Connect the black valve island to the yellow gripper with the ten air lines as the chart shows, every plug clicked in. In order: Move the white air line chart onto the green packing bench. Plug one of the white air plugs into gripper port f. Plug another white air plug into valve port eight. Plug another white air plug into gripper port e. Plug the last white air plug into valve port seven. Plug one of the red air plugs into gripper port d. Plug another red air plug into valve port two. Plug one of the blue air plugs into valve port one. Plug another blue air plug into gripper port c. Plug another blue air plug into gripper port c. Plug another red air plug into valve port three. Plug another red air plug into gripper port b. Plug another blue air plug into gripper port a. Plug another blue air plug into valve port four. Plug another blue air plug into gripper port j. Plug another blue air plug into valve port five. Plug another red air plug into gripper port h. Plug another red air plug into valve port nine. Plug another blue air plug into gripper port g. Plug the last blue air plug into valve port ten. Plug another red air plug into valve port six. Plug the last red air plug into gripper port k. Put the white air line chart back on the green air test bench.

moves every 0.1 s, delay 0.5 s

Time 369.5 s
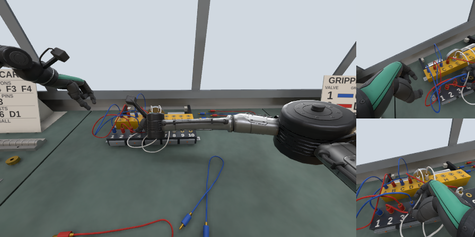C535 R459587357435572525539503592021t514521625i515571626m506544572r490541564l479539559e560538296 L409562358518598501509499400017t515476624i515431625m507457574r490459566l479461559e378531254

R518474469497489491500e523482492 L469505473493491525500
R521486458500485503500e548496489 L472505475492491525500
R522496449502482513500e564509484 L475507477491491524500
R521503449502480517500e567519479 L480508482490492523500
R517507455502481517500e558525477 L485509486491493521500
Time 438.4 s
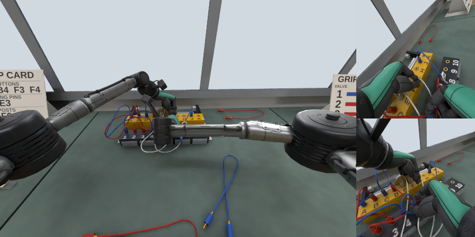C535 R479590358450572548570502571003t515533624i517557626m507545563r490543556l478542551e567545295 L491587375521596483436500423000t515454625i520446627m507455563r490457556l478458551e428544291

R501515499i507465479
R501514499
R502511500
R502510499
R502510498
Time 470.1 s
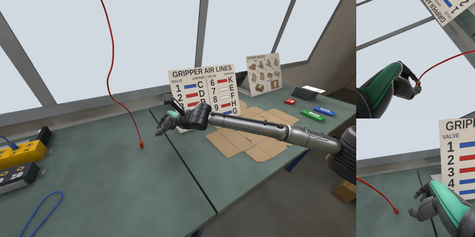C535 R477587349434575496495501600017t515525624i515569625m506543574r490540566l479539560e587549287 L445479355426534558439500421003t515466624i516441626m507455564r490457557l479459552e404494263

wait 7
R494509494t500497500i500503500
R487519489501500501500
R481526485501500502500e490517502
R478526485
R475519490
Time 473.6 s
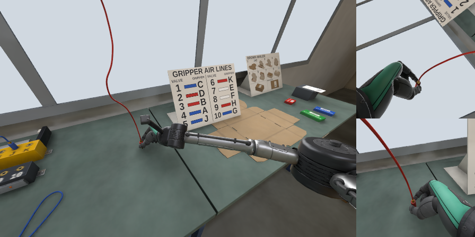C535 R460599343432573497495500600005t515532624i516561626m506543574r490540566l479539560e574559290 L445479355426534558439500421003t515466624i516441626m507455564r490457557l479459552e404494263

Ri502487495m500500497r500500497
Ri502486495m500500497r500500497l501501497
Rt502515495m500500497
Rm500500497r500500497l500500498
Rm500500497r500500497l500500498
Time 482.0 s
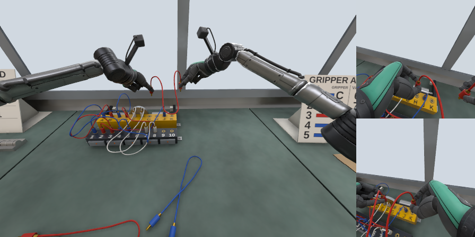C535 R501551383432573495494501600003t515534624i516558625m506545563r490543556l478542551e579538291 L468557380553574540558503419002t515465624i516441626m507455563r490457556l478458551e399531278

R500507499 L500509499t500493498i501509497r500500501l501501501
L500503499m499500501
hold
hold
hold
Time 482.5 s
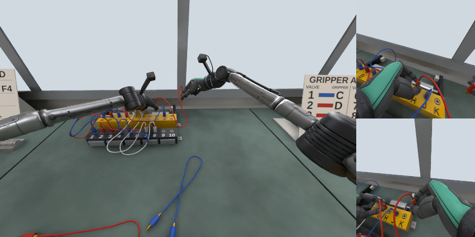C535 R503570392431572496495501600003t515534624i516558625m506545563r490543556l478542551e574546293 L470582385550574546564504423003t515466624i516441626m507455563r490457556l478458551e404542281

L500502500502500498500
L501504500504500497500
L501506499503500498500t502491498i502510497
L500505499t501492498i501509497
L500505500
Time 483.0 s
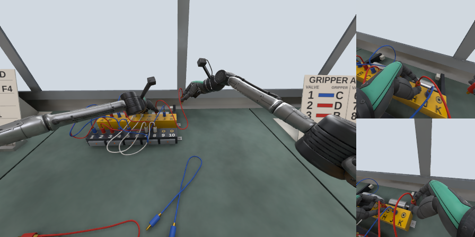C535 R503571392431572496495500600003t515534624i516558625m506545563r490543556l478542551e574547293 L470584385550574546564505423003t514466624i516441626m506455564r490457557l478459552e404542281

L500504500
L500503500
Lt501491497i502510497
Lt501489497i502511497
Lt501488496i502513496m500500499r500500499
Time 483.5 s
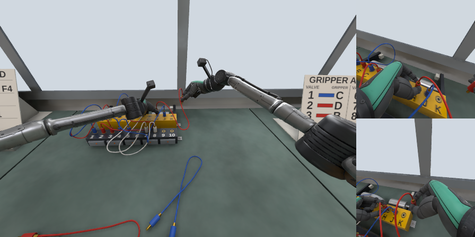C535 R503571392431572496495500600003t515534624i516558625m506545563r490543556l478542551e574547293 L470586385552571549564506424003t514467625i516442626m506455564r490457557l478459552e404545281

Lt501486496i502514495
Lt502481494i503519493
L500504500t503471488i505529486m500500501r500500501
L499508500t504464482i507535480r499500500
L499511500i507535480m501500500
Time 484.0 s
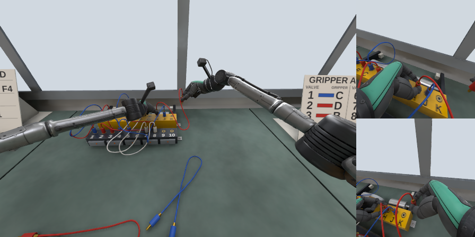C535 R503571392431572496495500600003t515534624i516558625m506545563r490543556l478542551e574547293 L470587385552570549564506424003t515467624i516442626m506455564r490457557l478459552e404545281

L499514500m500500499r500500499l500499499
L499514500
L499515499e501502500
hold
L501512499
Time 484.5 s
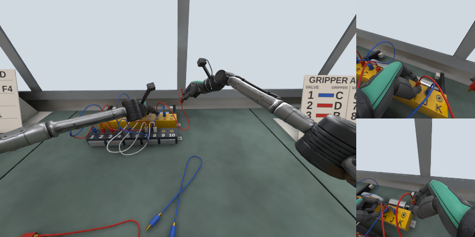C535 R503571392431572496495500600003t515534624i516558625m506545563r490543556l478542551e574547293 L470588385552570549564506424002t515465624i517443626m506455564r490457557l478459552e404546281

L500510499
L499510499
L499510500
L499510501
L500510501
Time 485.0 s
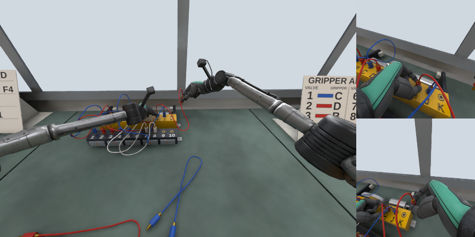C535 R503571392431572496495500600003t515534624i516558625m506545563r490543556l478542551e574547293 L470591386552570550564507424001t517465624i516442626m506455563r490457556l478458551e404547281

L501509500
L501506500
L500503500
L500502500
Lt503464482i507536479
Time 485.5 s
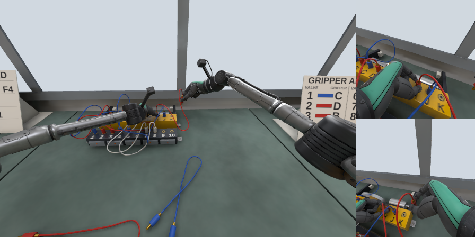C535 R503571392431572496495500600003t515534624i516558625m506545563r490543556l478542551e574547294 L470591386552570550564507424001t517465624i516442626m506455563r490457556l478458551e404547282

hold
hold
Lt503468485i506533483m500500501r500500501l500501501
Lt501483493i503517492m500499503r500502503l501502503
Lt499502499i500498498m500503507r500502507l501502506
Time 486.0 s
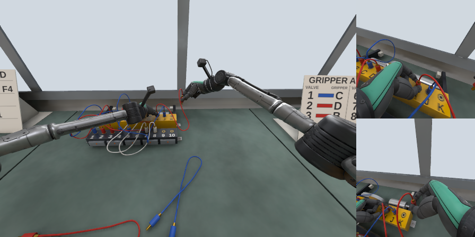C535 R503571392431572496495500600003t515534624i516558625m506545563r490543556l478542551e574547293 L470590385552570549564506424001t516465624i516442626m506455563r490457556l478458551e404547281

Rt501515496 Lt498508500i498491499m500503508r500501505l501502507
Lt498509501i498490500m500501509r500501504
Lt498508501i498491501m500499506r500500504l500500503
Lt499503500i499497500m500499504r500500504
Lt501500500i500501500m500499503r500500503l500500501
Lt500499500m500499502r500500502
hold
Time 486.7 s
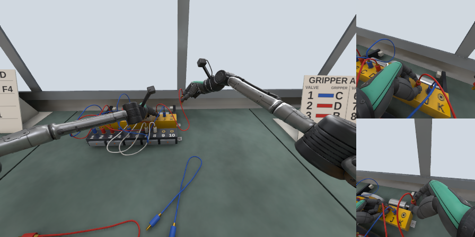C535 R503571392431572496495500600003t515534624i516558625m506545563r490543556l478542551e574547293 L470591385551571549564506424007t516470624i516437625m506458571r490459562l479461557e404547281

R497500497 L499498500
R493500490 L499495499m500499500
R486500479 L497487497
R478500467501500500500 L493476494500501499500m500499499
R472502458502499500500 L488468489500505499500r499500500e481483489
R469504453502499499500e519498492 L484464483499512500500m500500499
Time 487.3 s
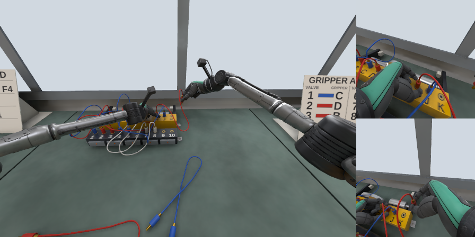C535 R503571392431572496495500600002t515534624i516558625m506545563r490543556l478542551e575547293 L470591385551571549564506424014t515474624i515433625m506456576r490460567l478461560e404547281

R470509455e513499494 L482469478498519500500m500501499
R473516461501500500500e508504495 L481478475497526500500
R480523471 L482488475497529500500r500500499
R489526482 L484493477497529500500
R495525491500499500500 L487496480498525500500
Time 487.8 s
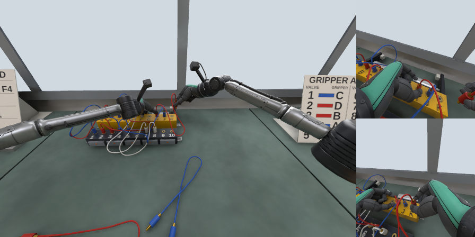C535 R492572376431572498495498600002t515534624i516558625m506545563r490543556l478542551e584547289 L467580381554570546561505421015t515474624i515433625m506455575r490460567l478461560e396540276

R498519497 L491496485499519499500
R499511499t502515495i503484495 L494498490499512499500
L497499495500506500500
hold
hold
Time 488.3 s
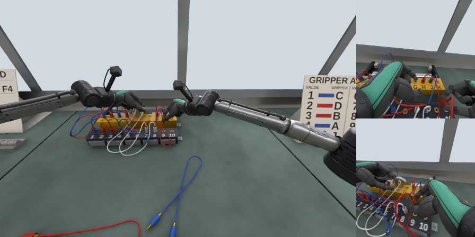C535 R482581361432573499495497600002t515534624i516558625m506545563r490543556l478542551e587550287 L459573369567572517524501403014t515474624i515433625m506456575r489460566l478461560e386535266

hold
R500500500
hold
hold
hold
